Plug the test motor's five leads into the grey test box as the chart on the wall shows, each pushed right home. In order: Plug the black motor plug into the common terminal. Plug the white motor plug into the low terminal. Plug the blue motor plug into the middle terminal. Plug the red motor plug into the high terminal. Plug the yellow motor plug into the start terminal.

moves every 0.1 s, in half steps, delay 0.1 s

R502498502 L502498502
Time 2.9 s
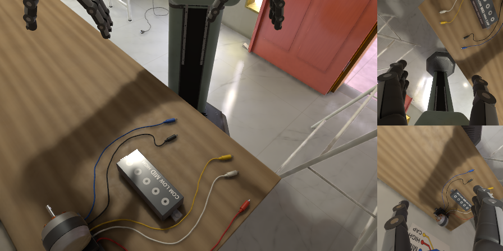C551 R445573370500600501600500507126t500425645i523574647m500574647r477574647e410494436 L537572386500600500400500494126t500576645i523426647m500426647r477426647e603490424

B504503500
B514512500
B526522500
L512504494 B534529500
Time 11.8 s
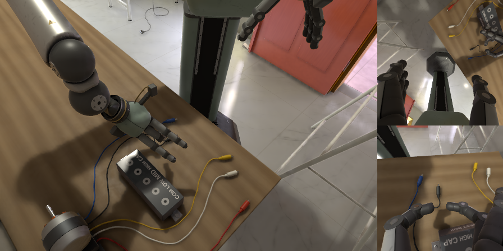C551 R490639355553580529561487422020t500480629i523603629m500518631r477603629e411555393 L553572369500600501400500494126t500576645i523426647m500426647r477426647e619490408

R500500500500502506500
hold
hold
hold
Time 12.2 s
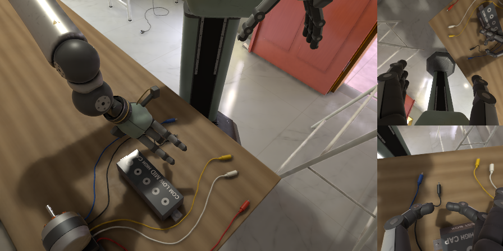C551 R489639355550582528561490421020t500480629i523603629m500518631r477603629e412554393 L553572369500600501400500494126t500576645i523426647m500426647r477426647e619490408

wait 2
R510510506
R518526510500502500500
R526536512500504500500e510514490
R528540512500504500500e510514486
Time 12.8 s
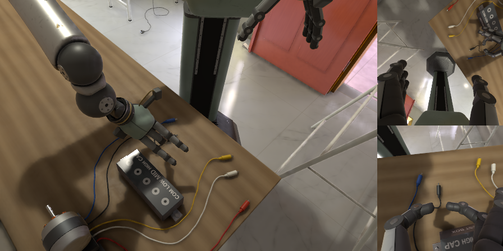C551 R492643356551582528560490421020t500480629i523603629m500518631r477603629e413557392 L553572369500600501400500494126t500576645i523426647m500426647r477426647e619490408

R526538510500504500500
R520536510500504500500
R514528506
R508526506
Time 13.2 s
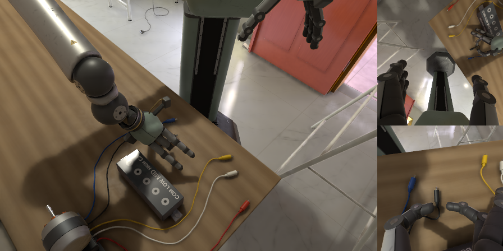C551 R497652357551581527558490419020t500480629i523603629m500518631r477603629e415560390 L553572369500600501400500494126t500576645i523426647m500426647r477426647e619490408

R504520502
R500514502
hold
R502500502
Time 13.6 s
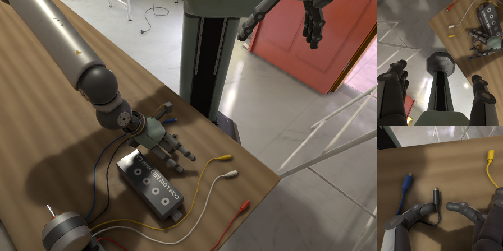C551 R497656357551581527558490419020t500480629i523603629m500518631r477603629e415562389 L553572369500600501400500494126t500576645i523426647m500426647r477426647e619490408

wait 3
R500502502
R500506502
R502498502
Rt500499501
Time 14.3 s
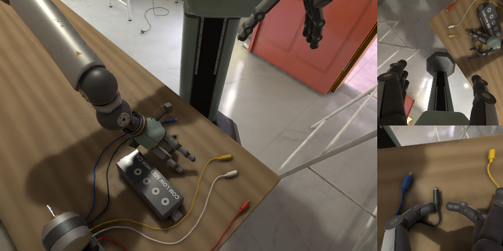C551 R497656358551581527558490419020t500481629i523603629m500518631r477603629e415562389 L553572369500600501400500494126t500576645i523426647m500426647r477426647e619490408

R502498500
hold
hold
hold
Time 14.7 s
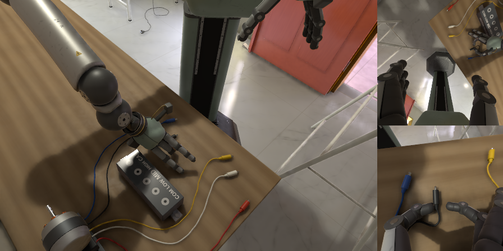C551 R497656357551581527558490419020t500480629i523603629m500518631r477603629e415562389 L553572369500600501400500494126t500576645i523426647m500426647r477426647e619490408

R502500502
R502502502
hold
hold
Rt500503500m500496500
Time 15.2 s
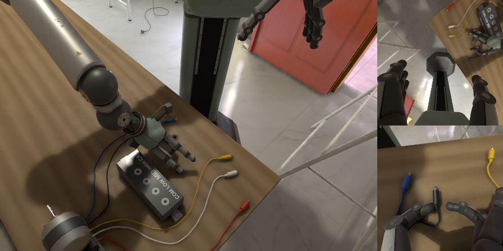C551 R497656357551581527558490419020t500480629i523603629m500518631r477603629e415562389 L553572369500600501400500494126t500576645i523426647m500426647r477426647e619490408

R502500502t500505500m500495500
Rm500495500
Rm500495500
Rt500503501m500495500
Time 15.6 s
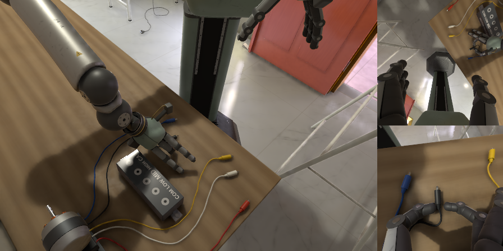C551 R497656357551581527558490419011t500484628i523603629m500513631r477603629e415562389 L553572369500600501400500494126t500576645i523426647m500426647r477426647e619490408

Rm500495500
Rt500503500m500495500
Rt500499500m500499500
Rt500505496i500497502m500490493r500497502
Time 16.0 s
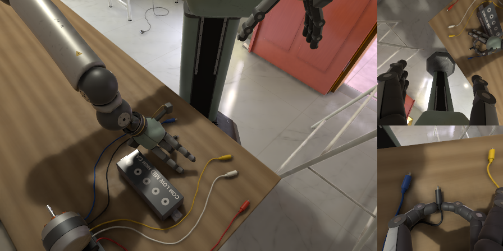C551 R497656357551581527558490419006t500486629i523603629m500510632r477603629e415562389 L553572369500600501400500494126t500576645i523426647m500426647r477426647e619490408

Rt500511493i500494505m500481486r500494505
R502496502t500514491i500494505m500478483r500494505
R502482502t500512492i500494505m500481486r500494505
R502462502t500512492i500494505m500482487r500494505
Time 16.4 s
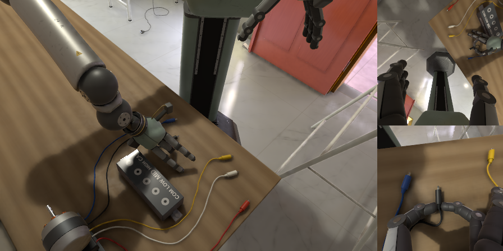C551 R497654357551581527558490419006t500485629i523595635m500509631r477596635e415562389 L553572369500600501400500494126t500576645i523426647m500426647r477426647e619490408

R502438502496498502500t500510493i500493505m500484489r500493505
R504418502490494506500t500508495i500493504m500488492r500493504
R504400502478488514500i500493504r500493504
R506388496466484520500i500493504m500487492r500493504e498432508
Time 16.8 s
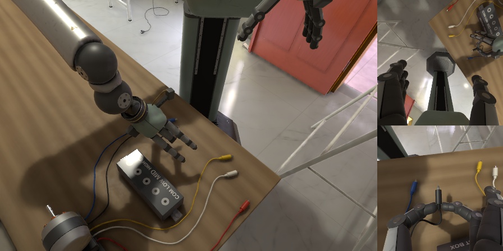C551 R497636357544588519563485424006t500485629i523587640m500509631r477588640e412554392 L553572369500600501400500494126t500576645i523426647m500426647r477426647e619490408

R506390482458480522500t500510493i500493504m500485489r500493504e508426502
R506400466456478524500t500512492i500493504m500482487r500493504
R506424446456478526500t500511493i500494503m500483489r500493503
R506452428456478526500t500508495i500495502m500489493r500494503
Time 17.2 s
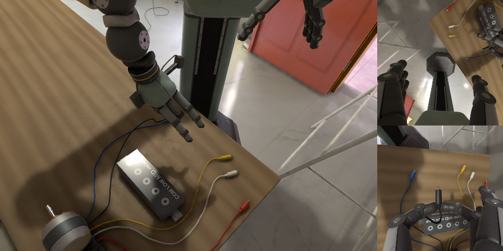C551 R497617347526596494578475443006t500485629i523579645m500509631r477579644e416540391 L553572369500600501400500494126t500576645i523426647m500426647r477426647e619490408

R506476420456478526500
R504490422456478526500m500487492
R504502426456480526500t500510493m500485490
R504506430454480526500t500512492m500483488r500501500e534490474
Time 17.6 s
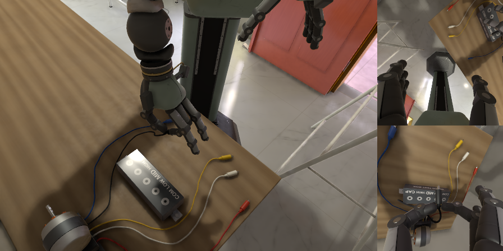C551 R498616329511593465590476465006t500485629i523577645m500509631r477577646e424535385 L553572369500600501400500494126t500576645i523426647m500426647r477426647e619490408

R504510434454478524500t500513491i500501500m500480486e528498478
R504514436454478524500t500515490m500478484e522508480
R502522442454480526500t500516488m500476481
R500528446454480526500t500518488m500474480r500500499
